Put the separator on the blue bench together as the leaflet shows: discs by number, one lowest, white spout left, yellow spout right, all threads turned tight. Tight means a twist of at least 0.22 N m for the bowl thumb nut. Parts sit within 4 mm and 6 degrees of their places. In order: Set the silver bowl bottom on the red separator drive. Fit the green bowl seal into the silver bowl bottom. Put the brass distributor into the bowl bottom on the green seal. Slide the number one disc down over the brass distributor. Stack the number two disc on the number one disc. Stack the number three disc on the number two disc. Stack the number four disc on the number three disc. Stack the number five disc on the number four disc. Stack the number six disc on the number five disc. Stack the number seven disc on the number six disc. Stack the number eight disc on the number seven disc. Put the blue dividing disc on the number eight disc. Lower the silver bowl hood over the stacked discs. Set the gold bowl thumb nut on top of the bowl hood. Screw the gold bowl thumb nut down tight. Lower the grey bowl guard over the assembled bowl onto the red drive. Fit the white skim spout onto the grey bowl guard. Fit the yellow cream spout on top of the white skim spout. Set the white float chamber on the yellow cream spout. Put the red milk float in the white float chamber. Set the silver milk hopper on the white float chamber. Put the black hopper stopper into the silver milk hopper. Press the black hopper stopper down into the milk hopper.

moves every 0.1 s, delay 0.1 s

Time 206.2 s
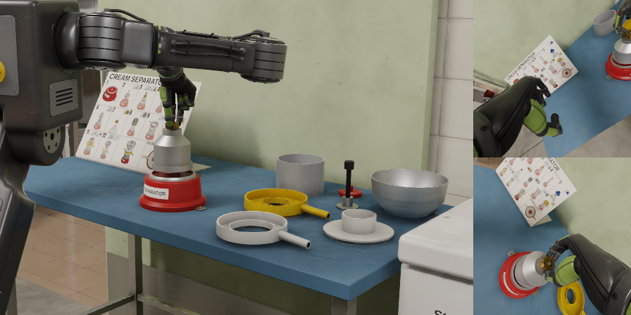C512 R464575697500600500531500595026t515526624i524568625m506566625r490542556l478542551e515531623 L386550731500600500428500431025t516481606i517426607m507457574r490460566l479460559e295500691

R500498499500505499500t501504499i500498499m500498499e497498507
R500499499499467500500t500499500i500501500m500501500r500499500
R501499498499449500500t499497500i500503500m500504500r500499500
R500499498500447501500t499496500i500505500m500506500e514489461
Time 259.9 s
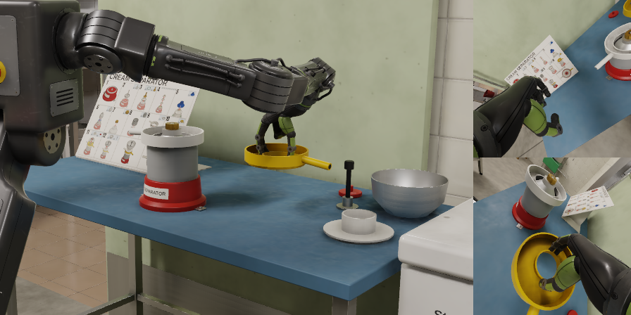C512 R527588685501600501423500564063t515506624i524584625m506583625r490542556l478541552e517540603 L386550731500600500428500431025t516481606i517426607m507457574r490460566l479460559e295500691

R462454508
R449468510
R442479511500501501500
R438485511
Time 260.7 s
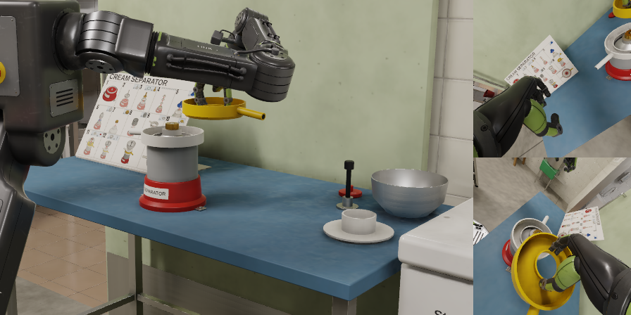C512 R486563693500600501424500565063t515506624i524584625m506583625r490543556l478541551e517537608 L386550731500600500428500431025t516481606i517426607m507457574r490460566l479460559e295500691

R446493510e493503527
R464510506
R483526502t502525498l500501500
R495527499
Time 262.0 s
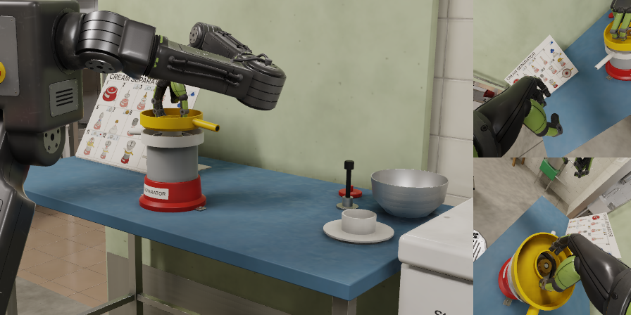C512 R463572697500600501424500565063t515506624i524584625m506583625r489543556l478542551e514543617 L386550731500600500428500431025t516481606i517426607m507457574r490460566l479460559e295500691

R501507499500501500500
R500508499
R499507499
R500504500
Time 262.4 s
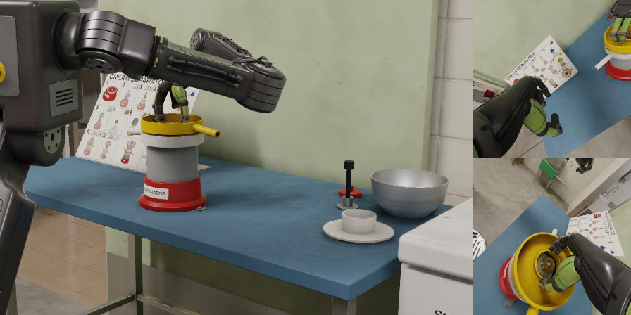C512 R463576697500600501425500566063t515506624i524584625m506583625r489543556l478542551e514544616 L386550731500600500428500431025t516481606i517426607m507457574r490460566l479460559e295500691

R500501500
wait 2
Rt501513500i499494500m500494500
R499498499t501500500i500499500m500499500
R499497499t500498500i500502500m500502500
R499495499t500496500i500504500m500504500
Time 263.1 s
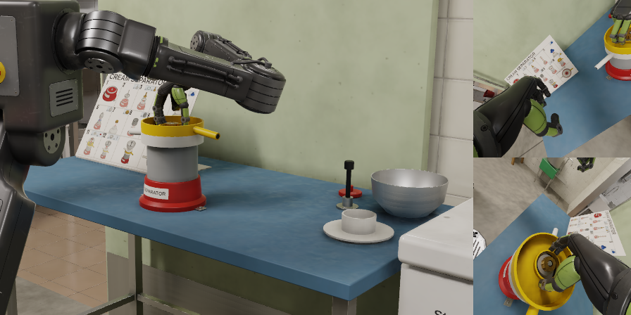C512 R463576697500600501425500566065t516504624i524584625m506584625r489543556l478542551e514544616 L386550731500600500428500431025t516481606i517426607m507457574r490460566l479460559e295500691

R499491499t499494500i500510500m500510500r500499502l500499501
R500486499t499497500i500506500m500507500l500500503
R503475497500503500500t500494500i500509500m500510500r500498506l501499504
R508468495500506500500t500497500m500506500r500499504l501498506
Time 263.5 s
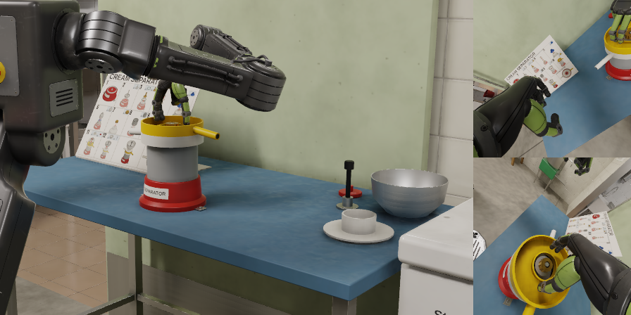C512 R464572697500600501425500566079t515499624i524593626m506593625r490542558l477542553e514543617 L386550731500600500428500431025t516481606i517426607m507457574r490460566l479460559e295500691

R524482486500507500500r501497504l501498504
R540501477500508500500r501498503l500500502
R549513471500509500500r500499503l501500502
R552516470500509500500
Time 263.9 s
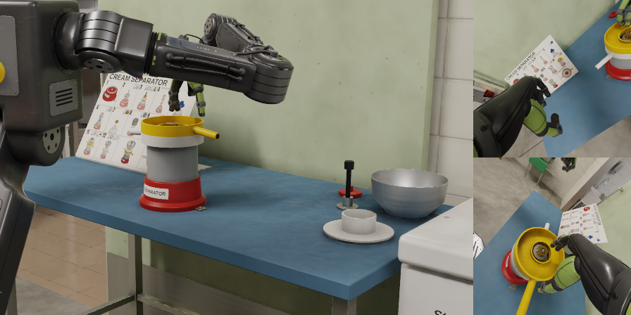C512 R476567690500600501434499575087t515496624i524598626m506598626r491539563l478540558e517538607 L386550731500600500428500431025t516481606i517426607m507457574r490460566l479460559e295500691

R553517470500509500500
R552517471500509500500r500501501l500499501
R553518470499509499500r500501501
R553519470499510499500i499496501
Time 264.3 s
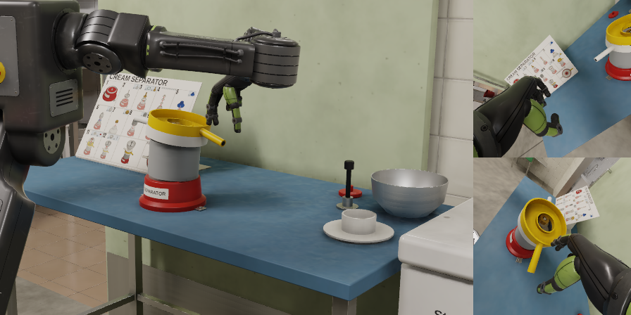C512 R499574678500600502444498583090t515496624i525602625m506598625r490540565l479539560e519528586 L386550731500600500428500431025t516481606i517426607m507457574r490460566l479460559e295500691

R553518470499510500500i499496501
R552516470500509500500i499499500
R551516471500509499500
R551516471500509499500
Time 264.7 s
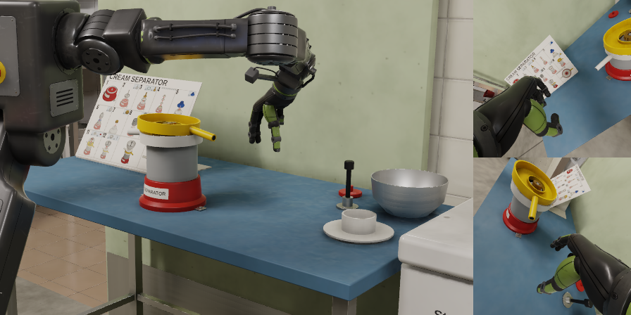C512 R523582665500600501457499590087t515496624i524598626m506598625r490540566l478539560e517517575 L386550731500600500428500431025t516481606i517426607m507457574r490460566l479460559e295500692

R551515471500509499500
R551516470500509499500
R551516470500509500500
R551516471500509500500
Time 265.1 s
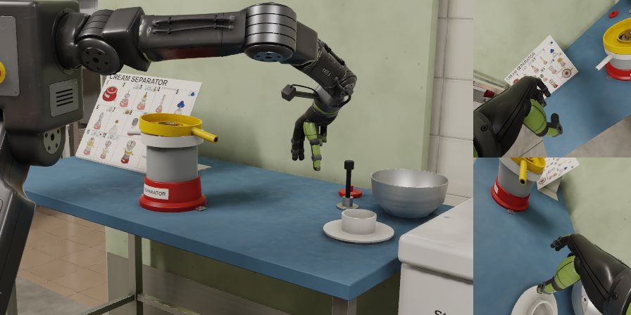C512 R546590652501600502470499595087t515496624i523598626m506598625r490540566l478539560e516514572 L386550731500600500428500431025t516481606i517426607m507457574r490460566l479460559e295500692

R551516471499509499500
R549518472499510499500
R535526480500509499500
R519533488500508499500
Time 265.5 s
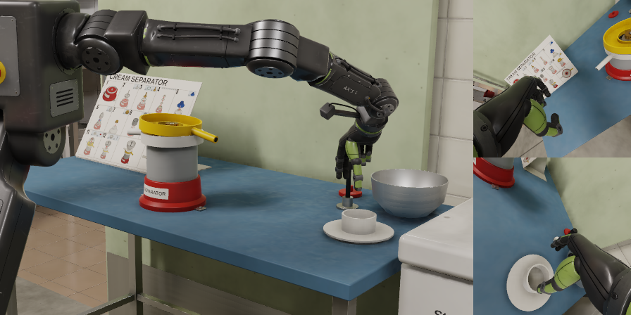C512 R568598641500600502484498599087t515496624i523598625m506598625r490540566l478539560e518522577 L386550731500600500428500431025t516481606i517426607m507457574r490460566l479460559e295500692

R507528494
R501517498
R499508500500501500500
hold
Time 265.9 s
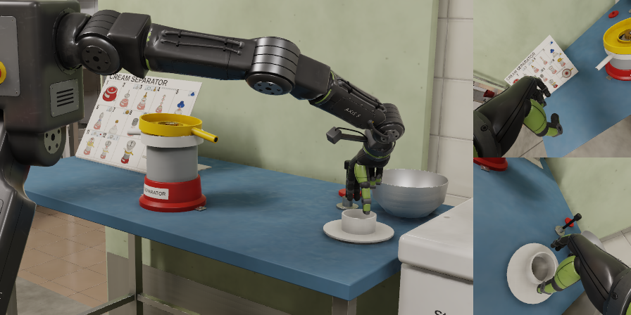C512 R572610639501600502489499599087t515496624i523598625m506598625r490540566l478539560e518530581 L386550731500600500428500431025t516481606i517426607m507457574r490460566l479460559e294500691

R499500499
hold
hold
hold
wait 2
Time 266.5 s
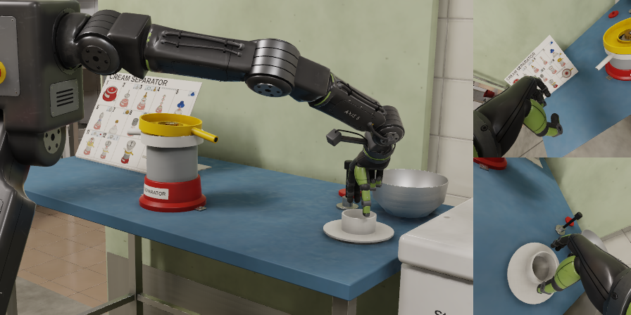C512 R572610639500600501490499599087t515496624i523598625m506598625r490540566l478539560e518531582 L386550731500600500428500431025t516481606i517426607m507457574r490460566l479460559e295500691

R498497500
hold
hold
hold
R498506500
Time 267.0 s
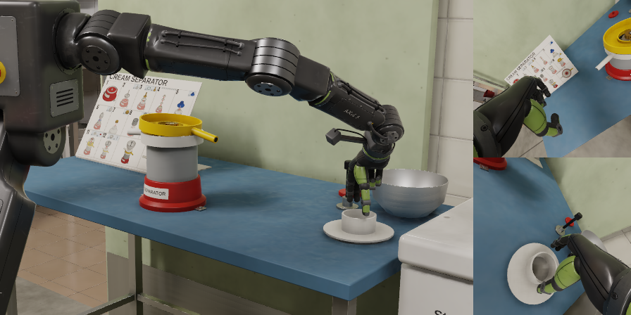C512 R572610639501600501490499599087t515496624i523598625m506598625r490540566l478539560e518530582 L386550731500600500428500431025t516481606i517426607m507457574r490460566l479460559e295500691

R498513500
R499515500
R499512500
R498506499
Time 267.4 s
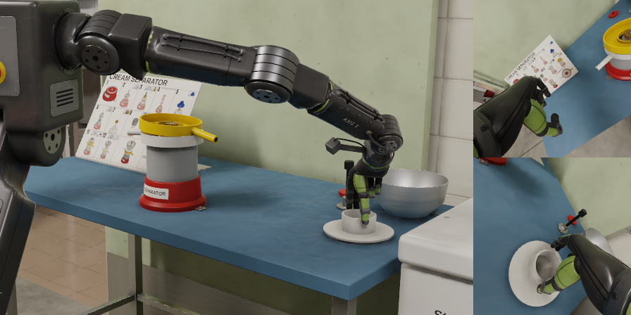C512 R572616639500600501490499599087t515496624i523598625m506598625r490540566l478539560e518534584 L386550731500600500428500431025t516481606i517426607m507457574r490460566l479460559e295500691

R499501499
hold
Rt500505500i500495500m500495500
hold
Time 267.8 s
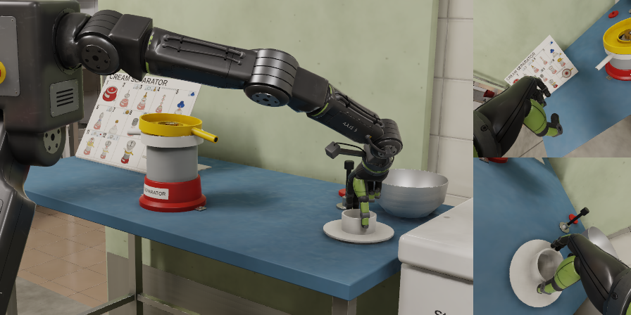C512 R572617639500600501490499599087t515496624i523598626m506598625r490540566l478539560e518535584 L386550731500600500428500431025t516481606i517426607m507457574r490460566l479460559e295500691

Rt500504500i500496500m500495500
Rt500504500i500496500m500495500
Rt500505500i500496500m500495500
Ri500496500m500495500
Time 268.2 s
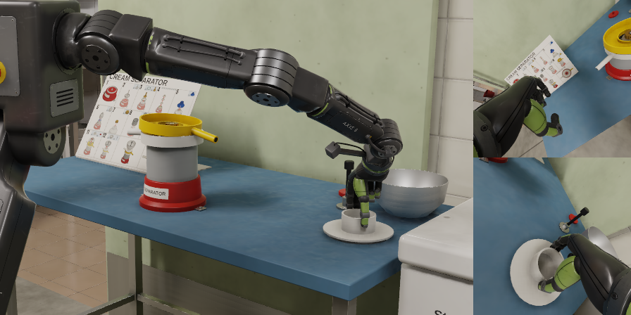C512 R572617639500600501490499599074t515502624i523591626m506591625r490540566l478539560e518535584 L386550731500600500428500431025t516481606i517426607m507457574r490460566l479460559e295500691

Rt500499500i500496500m500499500
Rt500505500i500498500m500498499l500500499
Rt500514500i500496500m500495499r500500498l501500498
Rt501522499i500492500m500491499r500500497l501500497
Rt501521499i500491500m500490499r500500497
Rt501522499i499488500m500488499r500500497l501500497
Rm500487499r500500497
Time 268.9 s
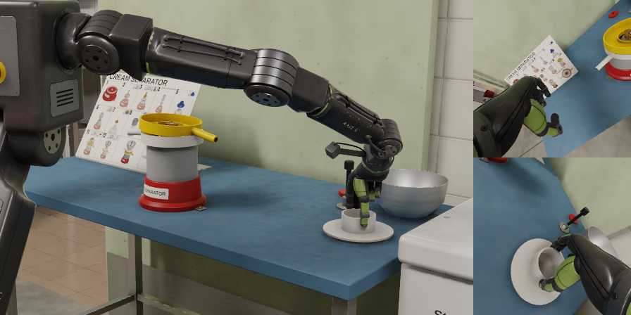C512 R572617639500600501490499599069t515505624i524589625m506589625r490540563l479539557e518535584 L386550731500600500428500431025t516481606i517426607m507457574r490460566l479460559e295500691

Rr500500497l501501498
Ri499489500m500488499r500500497l500500498
R498497499
R499491499r500501497l500500498
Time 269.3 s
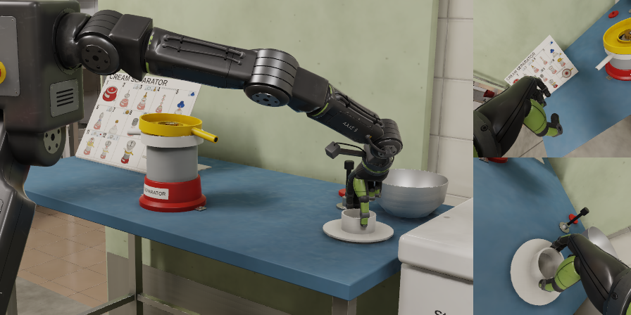C512 R572617639500600501490499599069t515504624i524588625m506588625r490540560l479539554e518535584 L386550731500600500428500431025t516481606i517426607m507457574r490460566l479460559e295500691

R499482500
R499468500499499500500
R499455500r499501499l500501499
R499445500500498500500
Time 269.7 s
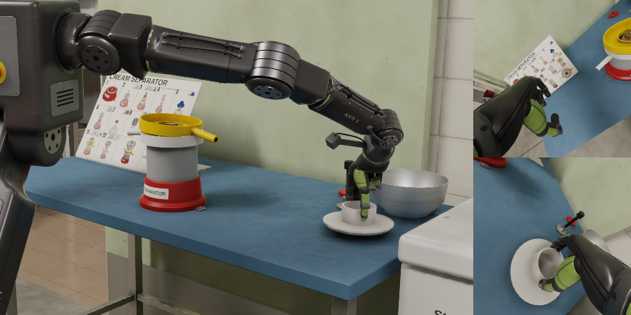C512 R572610639500600501489499599069t515504624i524588625m506588625r490541557l479539552e518530582 L386550731500600500428500431025t516481606i517426607m507457574r490460566l479460559e294500691

R498439500501497500500
R494438502500497500500r500502499l500501499
R488440505500497500500
R478447511500497500500e495484485
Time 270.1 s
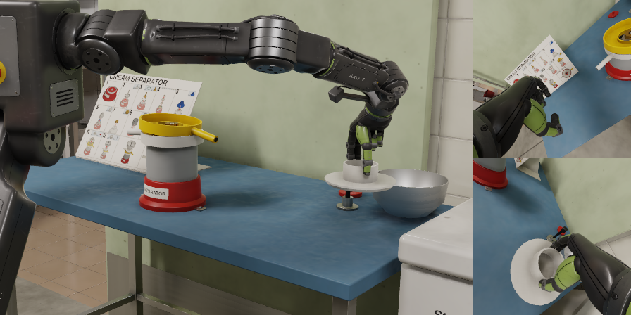C512 R571585640501600501486499599069t515504624i524588625m506588625r490542556l478541551e517519575 L386550731500600500428500431025t516481606i517426607m507457574r490460566l479460559e294500691

R466454518500497500500
R456468523500497500500
R450479526500497501500
R447486528501497501500
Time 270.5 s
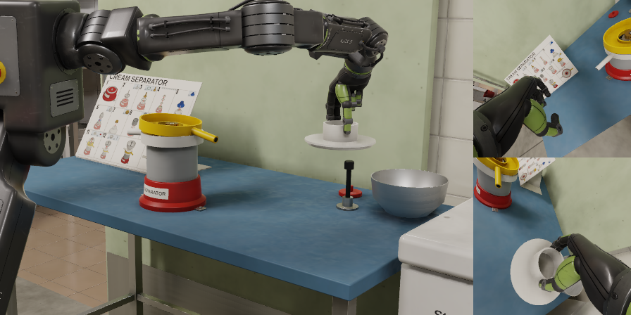C512 R555565648501600500481500598069t515504624i524588625m506588625r490543556l478541551e514510568 L386550731500600500428500431025t516481606i517426607m507457574r490460566l479460559e295500691

R446490528501497500500
R445492528
R445491528500498501500
R446491528500497501500
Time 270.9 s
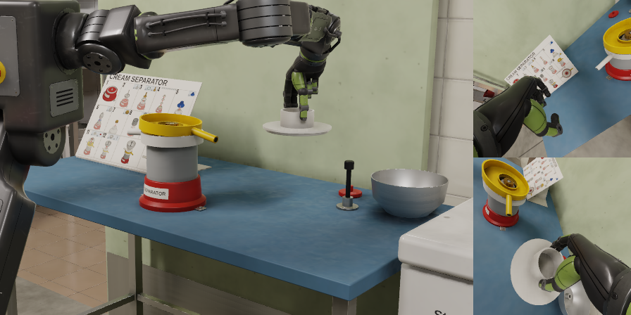C512 R534562659501600501478500597069t515504624i524588625m506588625r490543556l478541551e514508567 L386550731500600500428500431025t516481606i517426607m507457574r490460566l479460559e295500692

R446491528501497501500
R446491528501497500500
R446491528500497500500
R445491528500498501500
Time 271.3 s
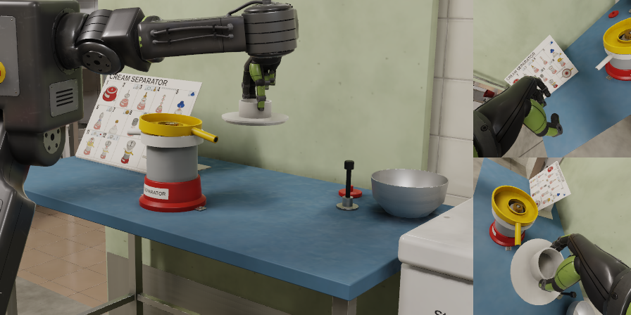C512 R511558672501600501473500596069t515504624i524588625m506588625r490543556l478541551e517515574 L386550731500600500428500431025t516481606i517426607m507457574r490460566l479460559e295500692

R445491529501498501500
R446491529501498500500
R446491528500497500500e496530560
R446491527500497500500
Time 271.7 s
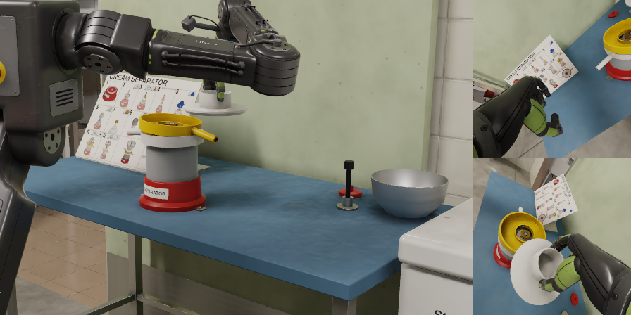C512 R488555684500600501470499595069t515504624i524588625m506588625r490543556l478541551e519534595 L386550731500600500428500431025t516481606i517426607m507457574r490460566l479460559e295500692

R448493526500497500500
R459504520
R473515513500498500500
R486518505
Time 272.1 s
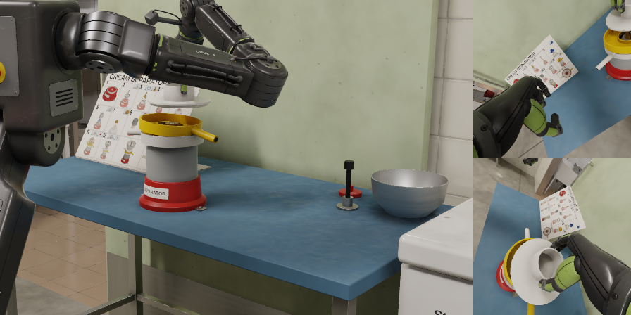C512 R466554696501600500466500594069t515504624i524588625m506588625r490543556l478541551e514541618 L386550731500600500428500431025t516481606i517426607m507457574r490460566l479460559e295500691

R496514500
R500508498
R500504498
hold
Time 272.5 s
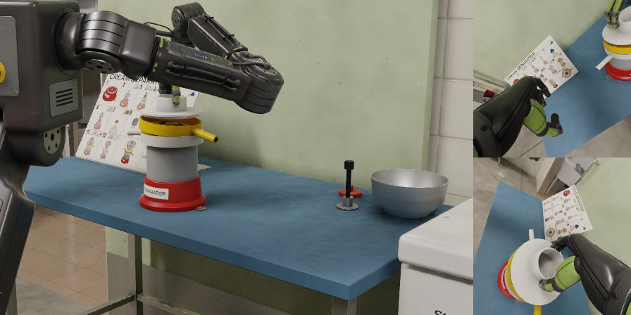C512 R463561697501600500465500594069t515504624i524588625m506588625r490543556l478541551e513544619 L386550731500600500428500431025t516481606i517426607m507457574r490460566l479460559e295500691

hold
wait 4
R500499499
R501499499
hold
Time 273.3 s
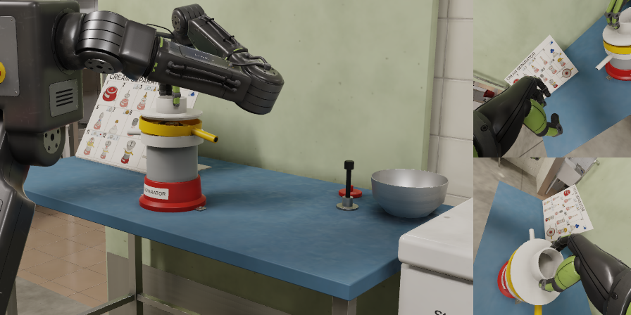C512 R463561697501600500465500594069t515504624i524588625m506588625r490543556l478541551e513545619 L386550731500600500428500431025t516481606i517426607m507457574r490460566l479460559e295500691

Rt502522499l500501500
hold
hold
R499503497501500500500
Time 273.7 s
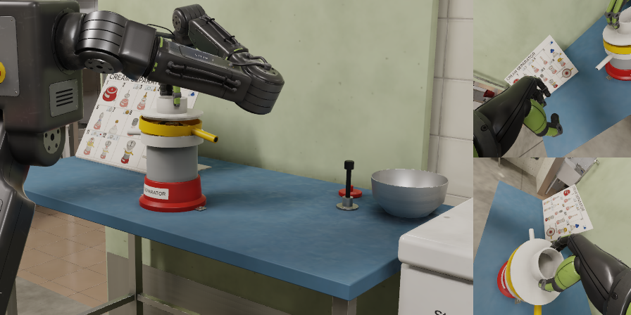C512 R463561697500600500465500594069t516504624i524588625m506588625r490543556l478542551e513545619 L386550731500600500428500431025t516481606i517426607m507457574r490460566l479460559e295500691

R499508496
R499509497
R499507499
R499505499
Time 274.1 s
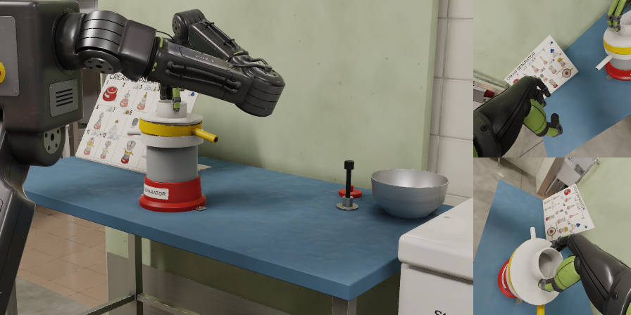C512 R463564697500600501465499594069t516504624i524588625m506588625r490543556l478542551e513546617 L386550731500600500428500431025t516481606i517426607m507457574r490460566l479460559e295500691

hold
hold
R500501499
Rt500523499m500490499
R500499499499500499500
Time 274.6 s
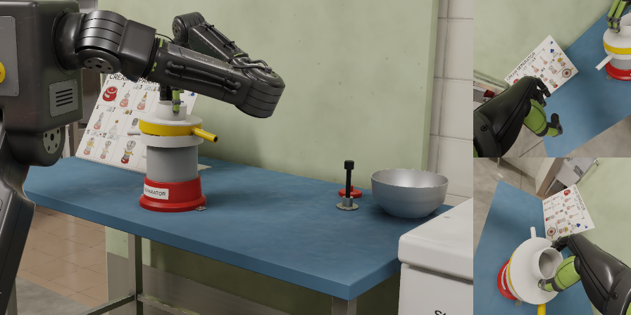C512 R463565697500600503465498594069t517504624i524588625m506588625r490543556l478542551e513546616 L386550731500600500428500431025t516481606i517426607m507457574r490460566l479460559e295500692

R500497499
R499496499
R499495499
R499495499
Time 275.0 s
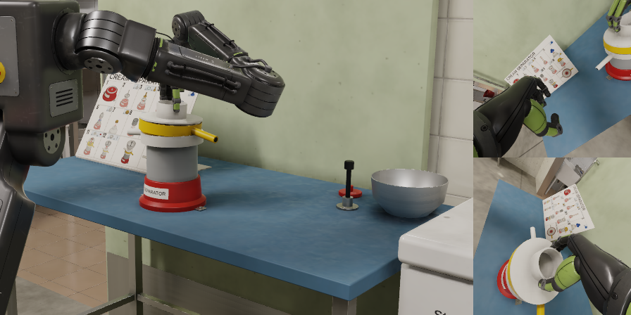C512 R463564697501600502465498594069t516504625i524588625m506588625r490543556l478542551e513546617 L386550731500600500428500431025t516481606i517426607m507457574r490460566l479460559e295500691

hold
hold
R500498499t499523499m500489499
hold
hold
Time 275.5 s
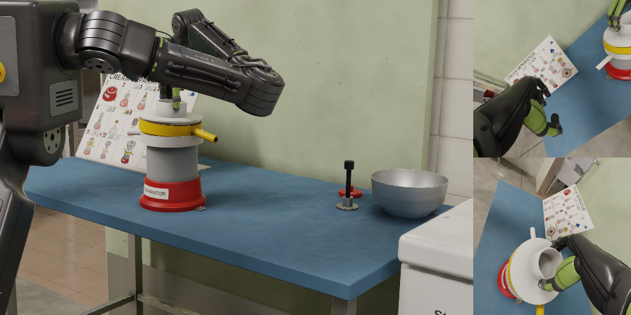C512 R463563697501600502465499594069t516504625i524588625m506588625r490543556l478542551e513545617 L386550731500600500428500431025t516481606i517426607m507457574r490460566l479460559e295500691

R499500499500500499500
R499501499501500497500
R499502499501499497500
R499503499500500497500
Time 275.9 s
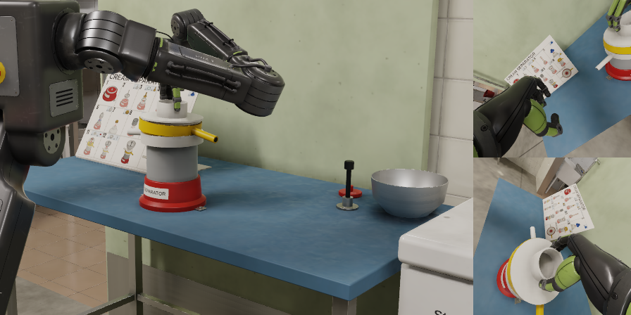C512 R463564697503600502465499594069t515504625i524588625m506588625r490543556l478542551e513545617 L386550731500600500428500431025t516481606i517426607m507457574r490460566l479460559e295500691

R499503499
R499504499
hold
hold
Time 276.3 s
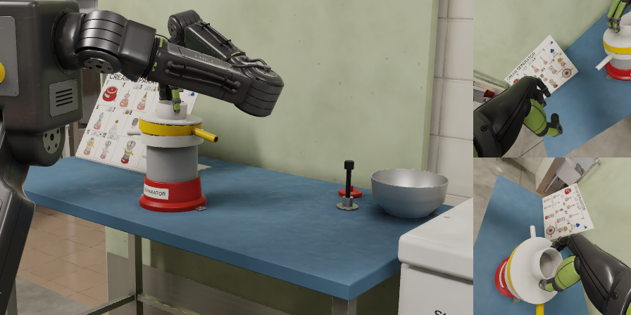C512 R463565697505600503465499594069t515504625i524588625m506588625r490543556l478542551e513546618 L386550731500600500428500431025t516481606i517426607m507457574r490460566l479460559e295500691

Rt502523499
hold
hold
Lt500501504i500497506m499500505
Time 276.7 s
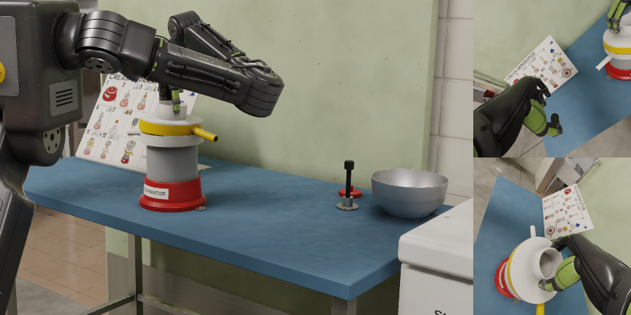C512 R463565697505600503465499594069t516504625i524588625m506588625r490543556l478542551e513546617 L386550731500600500428500431025t516481606i517426607m507457574r490460566l479460559e295500692

Lt503508513i501487515m498496522
Lt501519517i503476516m498475542
Lt499527511i506476509m500451542
Lt498522504i505485502m501443526
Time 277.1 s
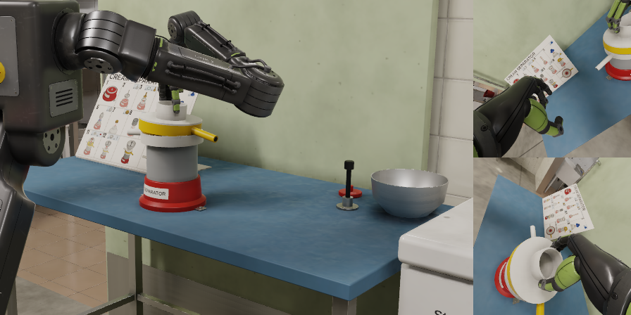C512 R463565697505600503465499594069t516504625i524588625m506588625r490543556l478542551e513546617 L386550731500600500428500431044t519490620i517410623m505452599r490460566l479460559e295500692

Lt498512499i504494499m501464507
Lm501482500
hold
Lt499495501i501501500m500504500
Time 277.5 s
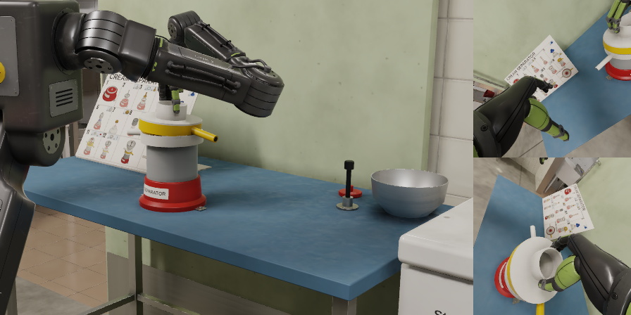C512 R463565697505600503465499594069t516504625i524588625m506588625r490543556l478542551e513546617 L386550731500600500428500431096t516512623i523397625m506397625r490460566l479460559e295500692

R500497498t500523498i498490500 L500495499500501500500t499490501i500503500
R500491498 L501489498500503500500i500501499m500506500
R501481498 L511491494500506501500i500498499m500505501
R503471497500500499500 L524498488500509501500m500504500
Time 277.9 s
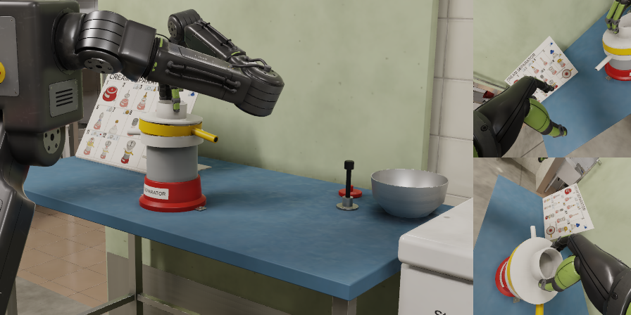C512 R463564697505600502465500594069t516504625i523588625m506588625r490543556l478542551e513545618 L386548731500600500426500432085t515503624i523404627m506400625r490460566l479460559e295499691

R513474487500500498500 L538504482500513501500i501496498
R527485474 L547507478500516501500t500498501i501492498e539497517
R538493465499500499500 L552509475500517501500t500493501i500495499m500502500r500500499l500500499e545498517
R543496460499500498500 L554508475500517501500t501500500i500498498m501500500r499500500l500501500e547500515
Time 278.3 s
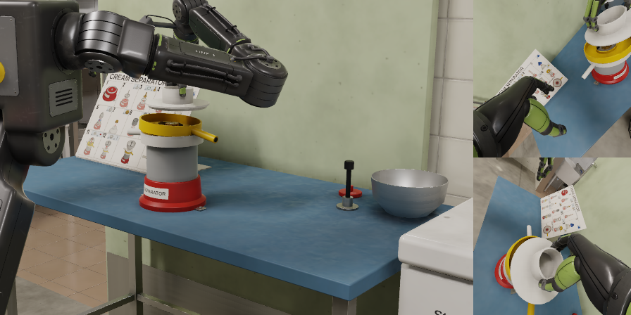C512 R469555691507600502465501594069t516505624i523588625m506588625r490543556l478542551e516540613 L401550725498600499415498447082t515501624i524403627m506404625r490460566l479460559e306498697

R543497459 L553509475500517501500e550503513
R541497460500500498500 L552509476500517501500i500502499m500499500l500500501e551506510
R541496461 L550509477500517501500t500502500e552509507
R541496461499500498500 L550509476500517501500i500503500r501500500e553511504
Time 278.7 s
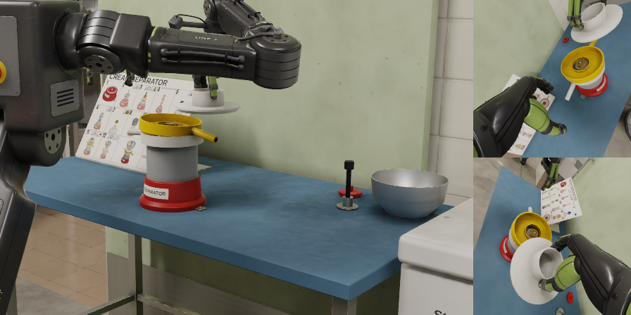C512 R488554674510600502465502594069t516505624i523588625m506588625r490543556l478542551e519525583 L425554714495600500405496470082t515501624i523402625m507405625r489460566l478461560e328499703

R539496464499500498500e477453453 L551508476500517500500e554513501
R534497467t499522499i499489500m501489499e479472465 L551509476500517500500e555514496
R525497476500500499500 L549509478500516501500e554515491
R515497485 L545507479501515501500e552517488
